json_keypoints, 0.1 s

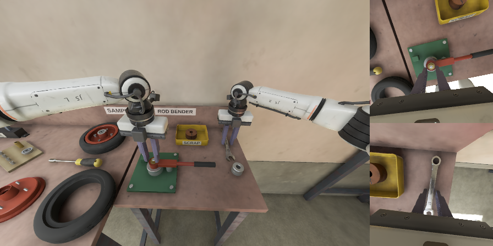R 547 -279 22, 0 0 -100, -25 -97 0, 29. L 447 62 94, 0 1 -100, -26 -97 -1, 27. Base. Camera 156 -13 454, 79 -12 -60, -15 -99 0
{"right": {"points": [547.8, -279.6, 142.2, 553.4, -255.9, 22.2, 541.3, -303.0, 22.2]}, "left": {"points": [446.5, 61.1, 214.0, 440.6, 39.3, 93.8, 452.8, 84.7, 94.1]}, "base": [0.0, 0.0, 0.000]}

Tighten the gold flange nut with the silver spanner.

{"right": {"points": [547.7, -279.5, 134.2, 549.8, -269.8, 14.2, 544.9, -289.2, 14.2]}, "left": {"points": [415.8, 71.8, 226.0, 406.9, 38.8, 105.8, 424.9, 106.4, 106.2]}}
